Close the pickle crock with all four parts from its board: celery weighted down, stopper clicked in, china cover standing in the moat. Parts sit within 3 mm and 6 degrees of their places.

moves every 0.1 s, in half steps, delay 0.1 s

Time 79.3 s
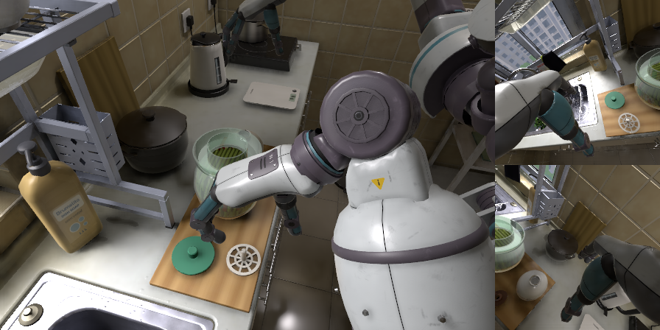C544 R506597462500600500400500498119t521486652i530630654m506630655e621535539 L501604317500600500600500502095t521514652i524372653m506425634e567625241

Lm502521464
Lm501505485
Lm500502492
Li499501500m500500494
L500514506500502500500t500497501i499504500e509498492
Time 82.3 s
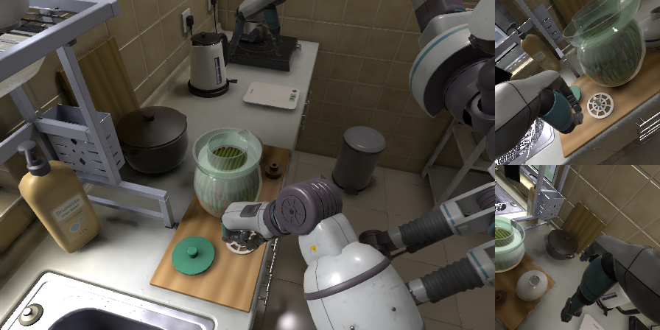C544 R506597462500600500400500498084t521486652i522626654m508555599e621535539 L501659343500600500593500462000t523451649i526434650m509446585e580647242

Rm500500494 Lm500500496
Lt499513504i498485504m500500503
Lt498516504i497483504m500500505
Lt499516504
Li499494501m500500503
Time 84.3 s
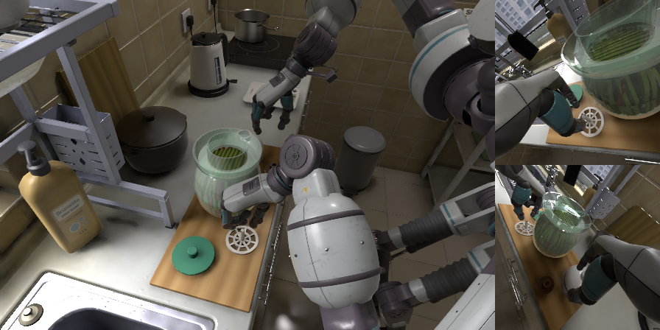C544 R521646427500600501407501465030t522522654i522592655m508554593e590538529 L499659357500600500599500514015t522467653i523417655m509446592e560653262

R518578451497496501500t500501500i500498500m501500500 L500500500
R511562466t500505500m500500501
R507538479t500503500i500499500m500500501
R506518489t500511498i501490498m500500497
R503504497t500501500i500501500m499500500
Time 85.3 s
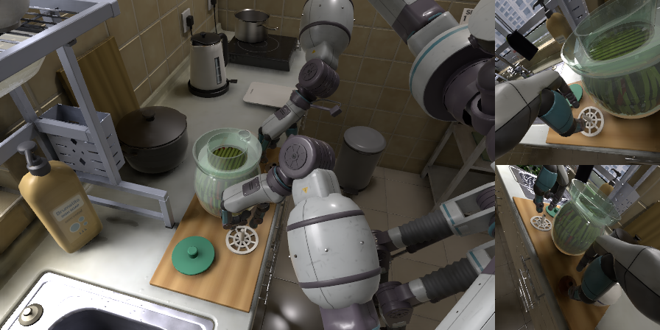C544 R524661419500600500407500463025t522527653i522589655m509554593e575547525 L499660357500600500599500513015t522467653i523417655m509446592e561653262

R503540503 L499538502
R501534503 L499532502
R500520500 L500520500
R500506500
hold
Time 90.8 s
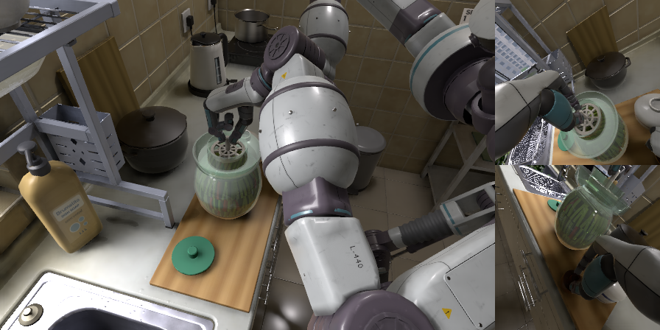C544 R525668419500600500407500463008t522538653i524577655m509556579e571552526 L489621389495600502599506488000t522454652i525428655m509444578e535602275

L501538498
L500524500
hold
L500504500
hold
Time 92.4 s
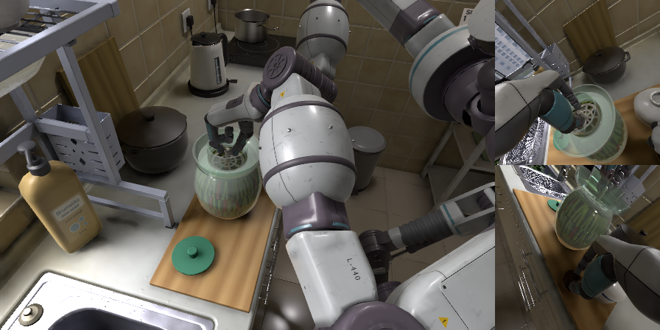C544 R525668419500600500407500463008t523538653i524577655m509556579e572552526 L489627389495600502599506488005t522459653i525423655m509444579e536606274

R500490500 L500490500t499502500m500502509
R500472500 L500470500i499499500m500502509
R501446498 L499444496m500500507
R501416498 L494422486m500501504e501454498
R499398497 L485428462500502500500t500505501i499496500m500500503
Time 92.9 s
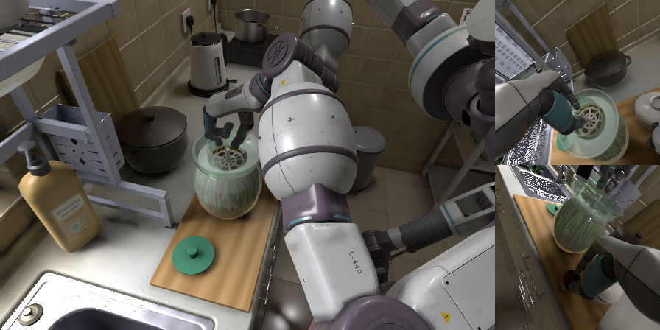C544 R525657419500600500407500463008t523538653i524577655m509556579e577544526 L488616388495600503599506488006t522461653i524422655m509446591e535600274

R496392494e561426492 L470456429500506500500t500508501i499492500
R491394489e559432486 L460500409499510497500t500510500i499490500
R484392484e555432480 L455530406499512497500i499493500
R479394481 L458552415499514497500t500504500
R474396477 L463568425499514497500
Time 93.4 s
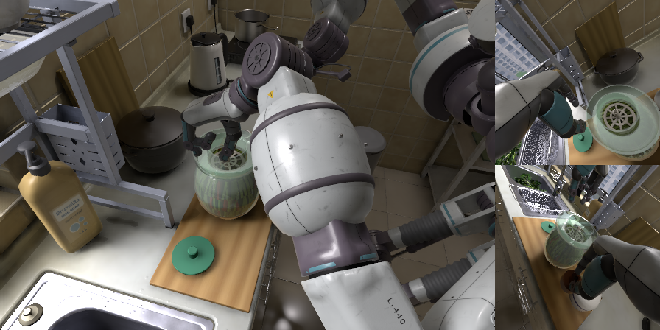C544 R521629416499600500407499463008t523538653i524577655m509556579e592526522 L479617366497600502598504479022t521471653i522412655m509446592e546603258

R464406469501500498500e509454465 L471580434499514497500e549540446
R448418458e476484471 L473588441499514497500e546538454
R435438447e443508473 L474594450499514497500e542540461
R425460440e417530471 L476600457499514497500e537542470
R418480436e405534461 L480602464501510498500e533542475
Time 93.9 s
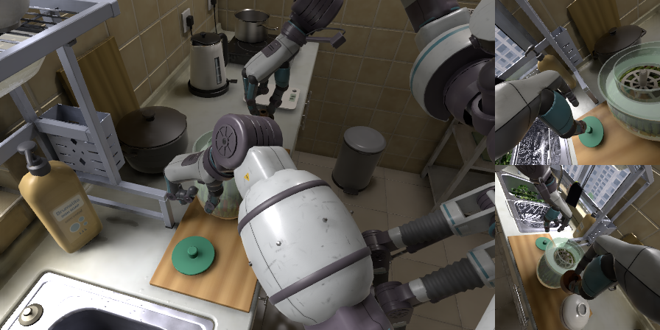C544 R508610404500600500407500463008t523538653i524577655m509556579e583523514 L472640351499600500594500466023t521472653i522412655m509446592e557613247

R418494434e400542457 L485604468501506498500e530542478
R429500439e410550465 L491592476500504500500e525536487
R445502455e434540470 L495570484
R466500474t501523493e465518478 L498542493
R489498490
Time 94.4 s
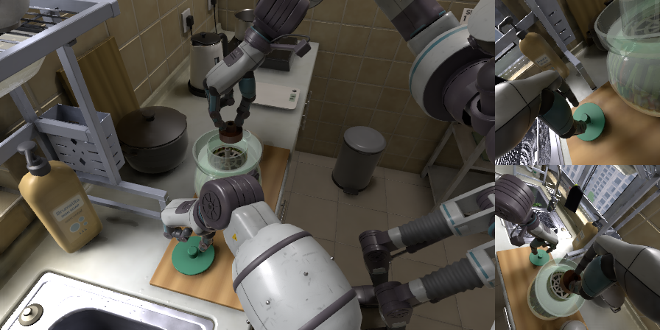C544 R491609390501600500407501463008t523538653i524577655m509556579e564532504 L469662345501600500593499463023t521472653i522412655m509446592e562622244

L502500501
hold
hold
R499510497501500503500e492510499 L501518498
R500520494e485518500 L501534496
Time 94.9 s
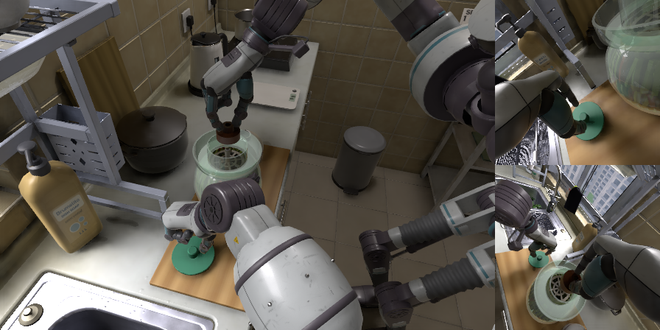C544 R491610390499600500407500463008t523538653i524577655m509556579e563533505 L470663346500600500593500463023t521472653i522412655m509446592e563622244

R500526494501500503500e482524503 L499540496
R499526497e484526505 L498532499t500497500i500501500
R499538502e484524503 L499518502t500494500i500504500
R501546503e485522501 Lt500494500
R502550501e485520500 Lt500495500i500505500
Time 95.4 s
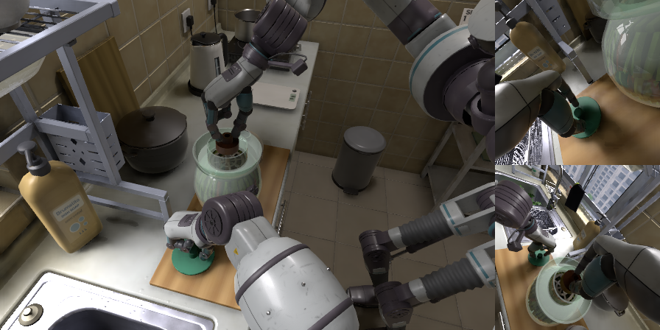C544 R491619389498600501407499463008t523538653i524577655m509556579e559539505 L469670345500600500593500463016t522467653i522415655m509446592e564625244

R500546500e486518498 Lt500496500i501505500
R498536499e489514496 L501500498t500496500i501505500
R501522498e492508498 Lt500496500i501505500
R503510499 Lt499496500i500504500
Lt500499500i500499500
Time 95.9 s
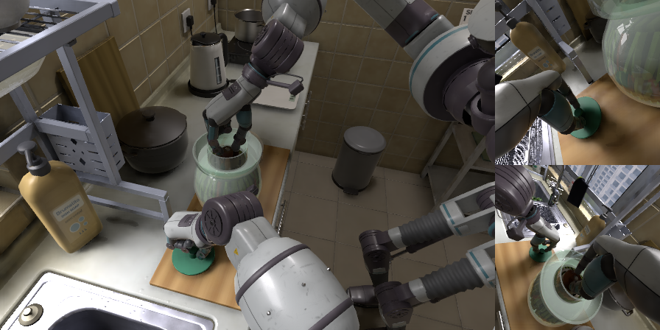C544 R491627389498600501407499463008t523538653i524577655m509556579e556542505 L469670345500600500593500463009t522462654i523420655m509446592e564625244

Lt501492498i501508498m500500499
Lt502484495i503517495m500500496
Lt502478492i503523492
R497500501 Li503522492m500500496
R497500503t501517495i502484495 Lt502478492i504523492m500500496
Rt500506499i500494499 Lt502478493m500500496
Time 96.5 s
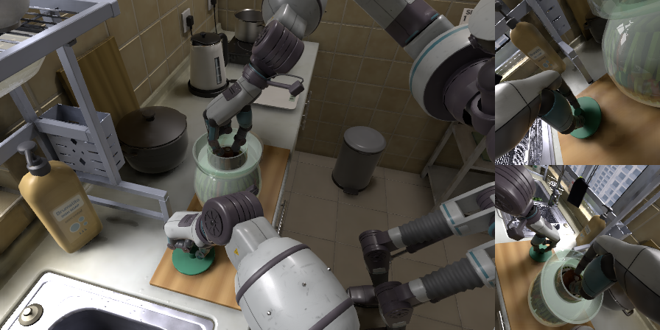C544 R491627389498600501407499462008t523538653i524577655m509556579e556542505 L470670345500600500593500463006t522460653i523422654m509446588e564625244

Rt500499500i500501500 Lm500500496
hold
Rt500499500 Lm500500496
Ri500500499
Rt500498500i500502500
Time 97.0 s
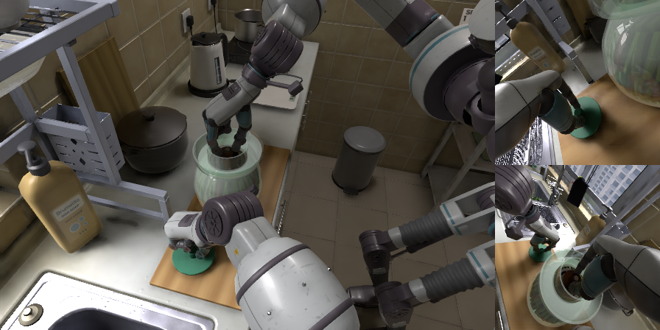C544 R490627389498600501407499463012t523535654i524579655m509556579e556543505 L470670345500600500593500463006t522460653i524422654m509446582e564625244

Ri500502500 Lm500499498
R500496500 L500496500
R500482500m500499505 L500480500
R501462503t499500500i499501500m500500507 L502458501
R505440516m500500507 L501426503
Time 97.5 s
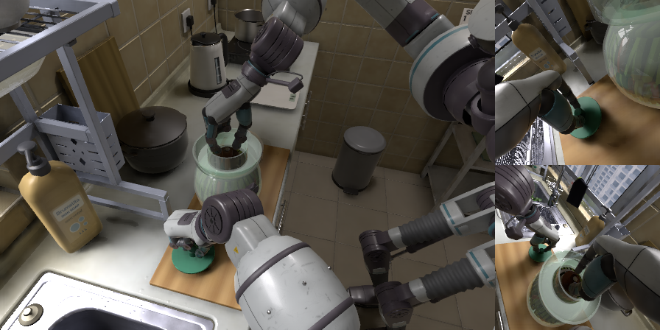C544 R490624390498600501407499463014t522534653i524582655m509555583e557541505 L470665345500600500593500463006t522460653i524422654m509445579e563623244

R509432537t499499500i499502500m500500508e541486534 L503402503
R516452566t499495500i499505500m500501504e552506559 L502386507e482452505
R522484593t500492500i499508500m500500503e561526578 L505388512e479448508
R523510604t500489500i499510500m499500502e565540586 L505386518e474450515
R524528602499500497500t500489500i499511500e564550582 L507390523e470452520
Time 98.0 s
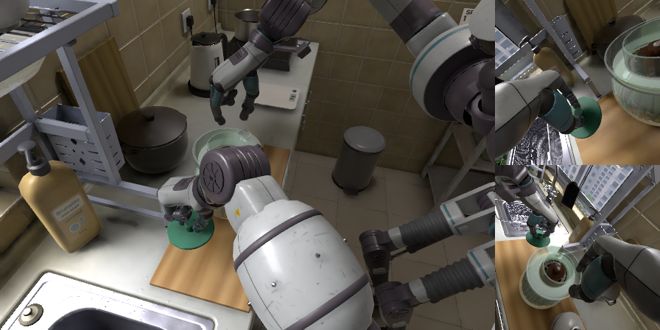C544 R495615408498600501407498463026t521526654i522590655m509555590e572544522 L471637347500600500593501463006t522460653i524422654m509445579e559612245

R522544593t500491500m500500502e558556573 L514394530e467452525
R520556586e552560565 L519398540e464452528
R517568577501500498500m500499502e547558555 L525410559
R517580571i500501500e542560547 L532430576
R513590559501500498500e530558537 L538456590
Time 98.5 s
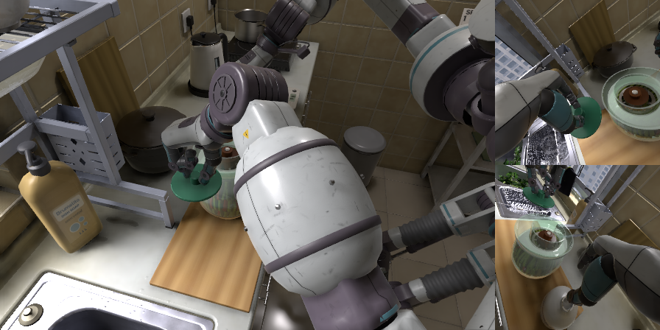C544 R500630430499600500407499463038t521517654i521598655m508554593e586560539 L477612361500600500593500463006t522460653i524422654m509445579e549600254

R511592545501500498500e519556527 L542478598
R507576532e513540519 L545496601
R505554518e507526511 L545504596
R502528507 L537504579
L528504557t503478493m500499499
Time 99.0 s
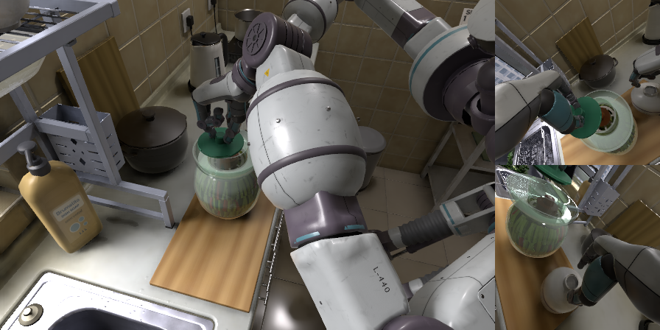C544 R501647438500600500407500462039t521517654i521598655m508554593e589569543 L488610386500600500593500463006t522460653i524422654m509445579e537596270

L514502530
hold
hold
hold
R497514501 L498510499
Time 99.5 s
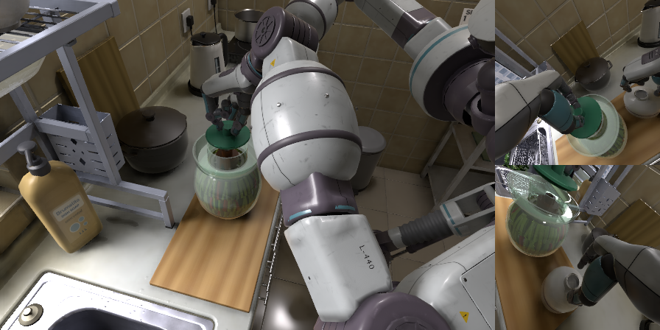C544 R501647438500600500407500462039t521517654i521598655m508554593e589569543 L489610389500600500593500463006t522460653i524422654m509444578e536596273

R494528504 L498520499497500501500
R495534503 L499526497
R497530501t500502500i500498500 L500526500
R500518500t500506500i500495500 L500526500
Ri500495500 L500524500
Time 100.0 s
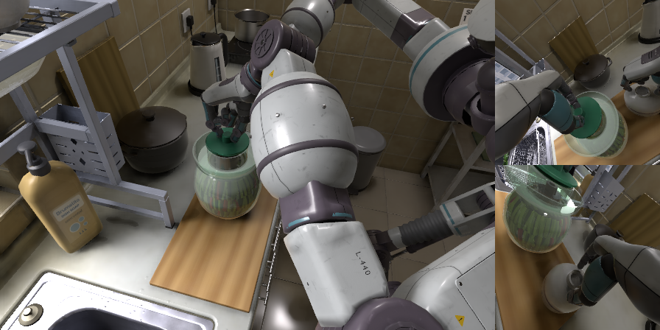C544 R501654438500600500407500462036t521519654i521596655m508554593e587571543 L489617389499600499593500463006t522460653i524422654m509444578e536600273

Rt500505500i500495500 L501522498
Rt500504500i501495500 L501524498500500500500
Rt500504500i501495500
Rt500504500i501495500
Rt500505500i500495500
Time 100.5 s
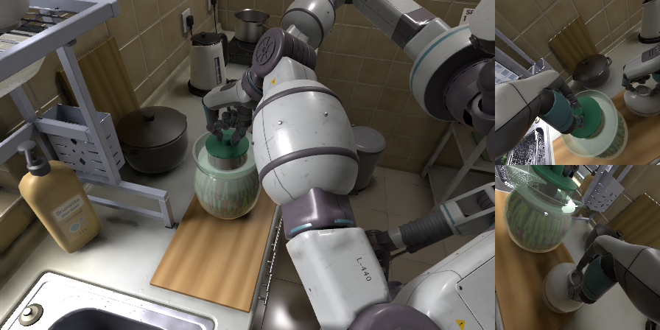C544 R501654438500600500407500462025t521527654i523589655m508554593e587571543 L489618389498600500593502463006t522459653i524422654m509444578e537601272

Rt500505500i499500500
Rt500501500i500498500
Rt500509498i501490498m500500498
Rt502517496i503480496m500499496
R496502501t502523493i504475493
Rt502523494m500500496
Rt502524494i504475494m500500496
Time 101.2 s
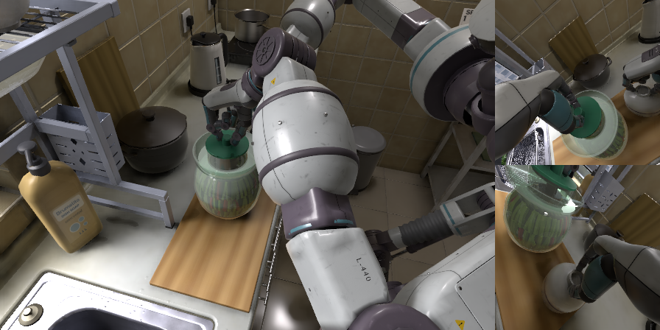C544 R501654438500600500407500462021t522529653i523587655m508553589e587571543 L489618389498600500593502463006t522459653i524422654m509444578e537601272

Ri503476494m500500496
Rm500500496
L500518500
Rm500500496 L500510500e501496498
L498504499
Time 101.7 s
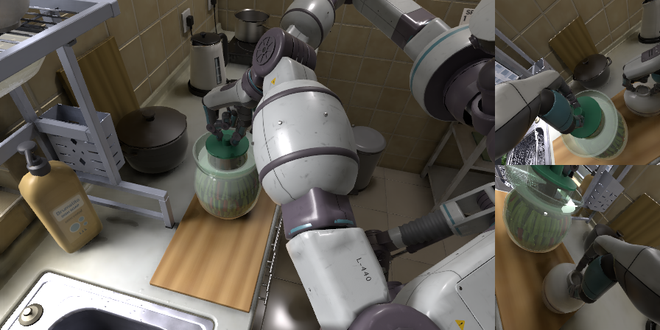C544 R501654438500600500407500462021t521529653i523587655m508554584e587571543 L489618389498600500593501463006t522459653i524422655m509444578e536600272

Rm500501497 L499498497
R498502499 L501494498
hold
Rm500502498
hold
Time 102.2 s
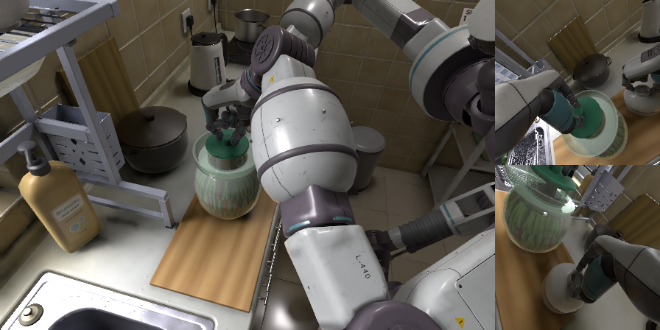C544 R500654438500600500407500462022t521529653i522586655m508556579e587571543 L489618389499600499593500463006t522460653i524422655m509444578e536600272

hold
Lt501489497i501512497
Lt500499500i500501500
Lt500501500i500499500
hold
Lt500501499i500500499
Lt500501500
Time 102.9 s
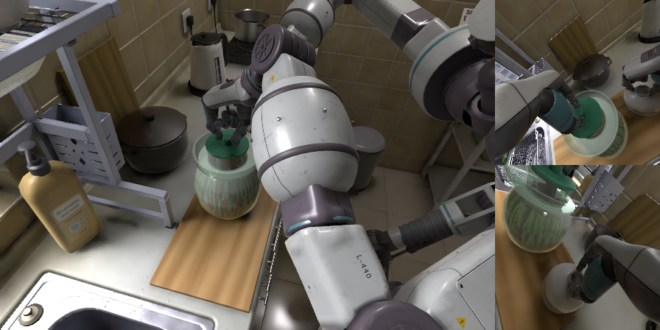C544 R500654438500600500407500462022t521529653i522586655m508556578e587571543 L489617389499600499593501463010t522462653i524419655m509444578e536599272

Lt500505500i499496500m500500501
Lt500507500i499494500m500501506
Lt500506500i499494500m500501507
Li500498500m500500507
R500492500 L500490500i500501500m499500507
R500476500 L500472500m499500506
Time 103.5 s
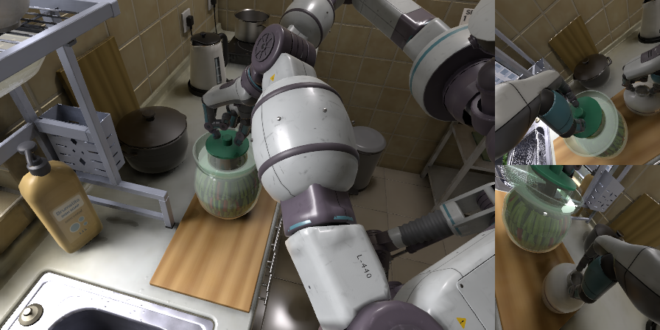C544 R500654438500600500407500462022t521529653i522587655m508556578e587571543 L489617389499600499593500463019t522469653i523413655m509445586e536599272

R500446500 L502454486m500501505
R501418498e516476501 L513444460m500500502
R500396494e515470499 L523452428t500505500i499496500m500500502
R501392490e512466495 L529474404t500508500i499493500
R498392487 L528492393t500511500i499490500
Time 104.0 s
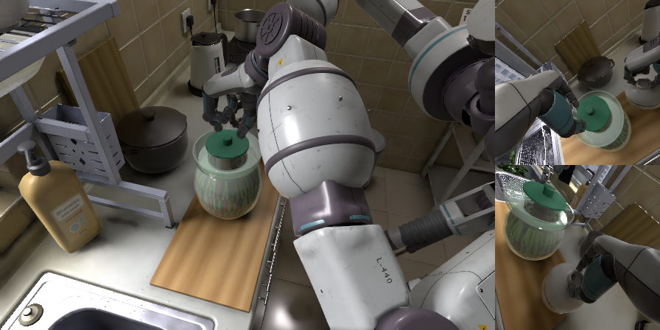C544 R500636438499600500407499463022t521529653i522587655m508556578e591564543 L492605379499600499593501463022t521471653i523412655m508445592e543595262

R497394484 L528504393t500511500i499489500e574508408
R494394479 L528508393501500498500
R494396473 L532510395
R494400460e483446469 L532510395
R489404448e473444460 L529512396
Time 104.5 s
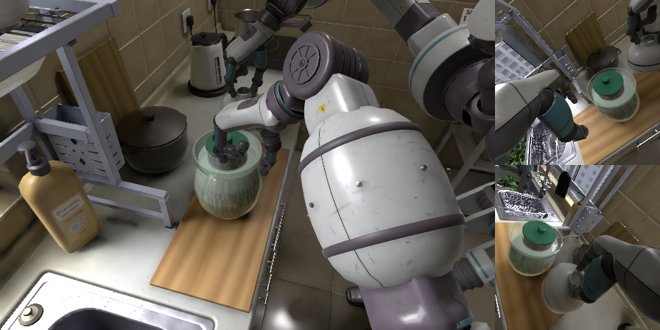C544 R499608432499600500407499463022t521529653i522587655m508556578e590551537 L500607350499600500593501463040t521483653i521400655m508445593e565598239

R485418434 L526510407
R483434423 L519508428
R480452412 L512506458
R478470405e446448428 L504504482501500498500
R478486400e442456425
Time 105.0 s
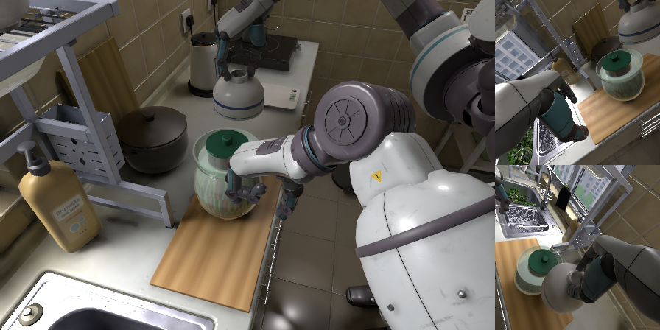C544 R495591412500600501407500463022t521529653i522587655m508556578e578535520 L506609332499600500593501463041t521484653i521400655m508445593e580600228

R478496398e442462420
R481498410
R489500431
R494500460 L502498501
R498498487497500501500
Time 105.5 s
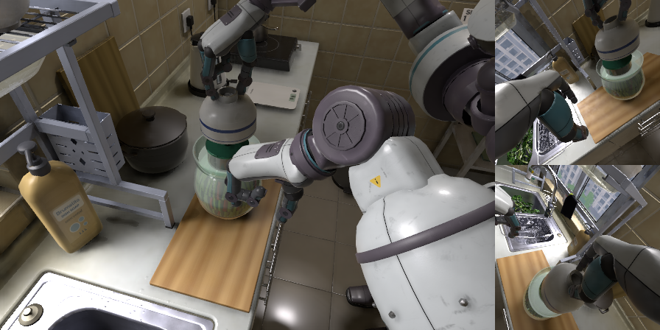C544 R491590389500600501407501463022t522529653i522587655m508556578e567528504 L505609331500600500593500463041t521484653i521400655m508445593e580600228

hold
hold
R500498500
hold
R501498498
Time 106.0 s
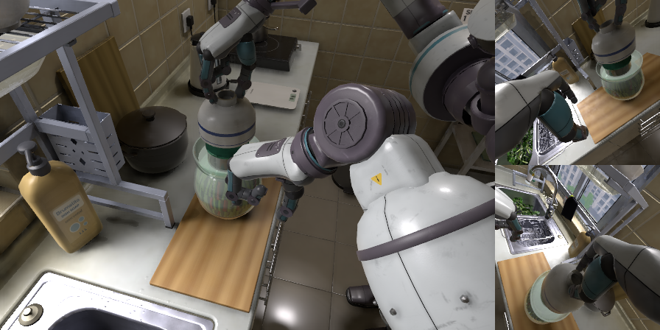C544 R491590389500600500407500463022t521529653i522587655m508556578e567528504 L506609332500600500593500463041t521484653i521400655m508445593e580600228

R503496499 L501500498
hold
hold
hold
R501508498502500501500
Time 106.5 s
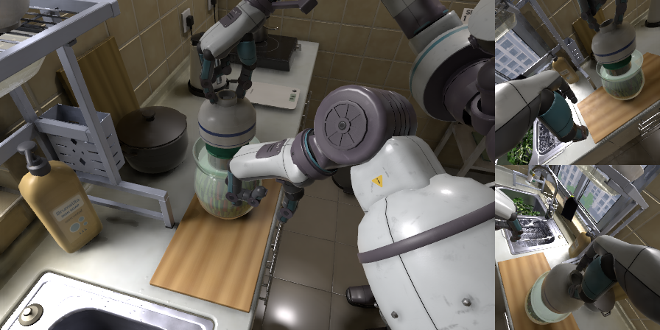C544 R491590389500600500407500463022t521529653i522587655m508556578e567527504 L506609331500600500593500463041t521484653i521400655m508445593e581600228

R501516496
R501522496502500501500
R501522498
R501530498 L500500500
R501538498
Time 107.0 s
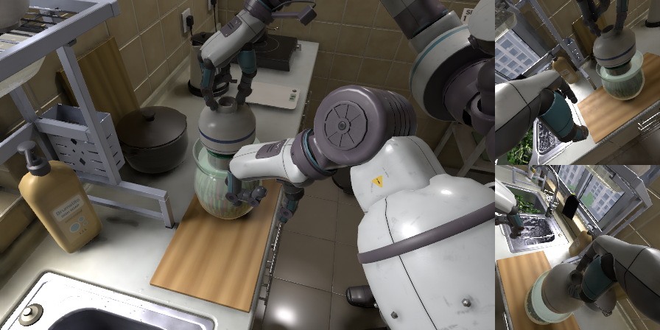C544 R491596388500600501407500463022t521529653i522587655m508556578e566528503 L506609331500600500593500463041t521484653i521400655m508445593e580600228

R500542500e487516502
R500544500499500502500e486520504
R500544500e487518502
R500538500e484526505
R500526500500500500500e480532508
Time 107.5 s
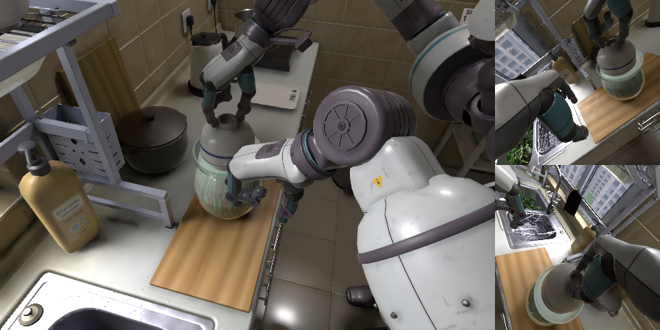C544 R491607388499600501407499463022t521529653i522587655m508556578e562533503 L506609331500600500593500463041t521484653i521400655m508445593e580600228

R502518501e484530510
R499508502
hold
hold
R503498499
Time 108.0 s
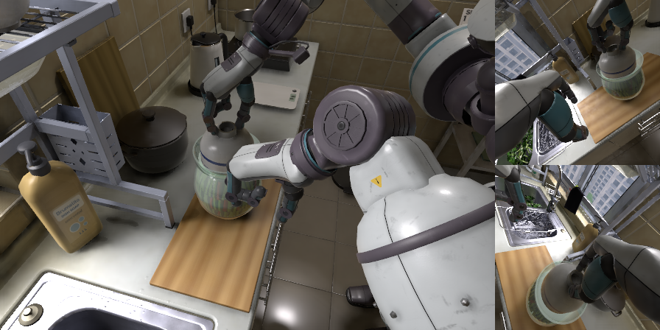C544 R491610388499600501407500463022t521529653i522587655m508556578e560537505 L506609331500600500593500463041t521484653i521400655m508445593e581600228

hold
hold
R499498502
hold
hold
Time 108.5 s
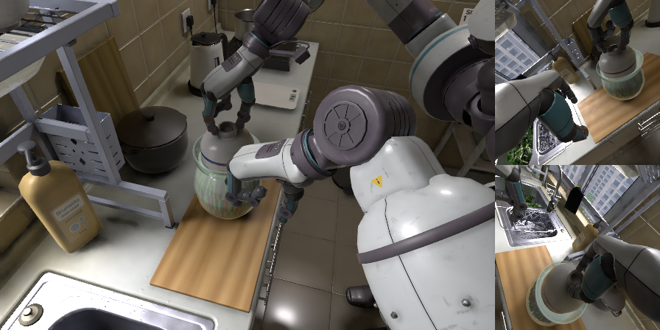C544 R491610388499600501407500462023t521529653i522587655m508556578e560537505 L506609331500600500593500463041t521484653i521400655m508445593e581600228

hold
R502500501t501512498i502488498
Rt500501500i500499500
R500500500t500499500i500501500
hold
Rt500499500
Ri500501500
Rt500496500i499504500m500500501
Rt500492499i499509499m500499506
Ri499506499m500498509
Rt500497500m500498509
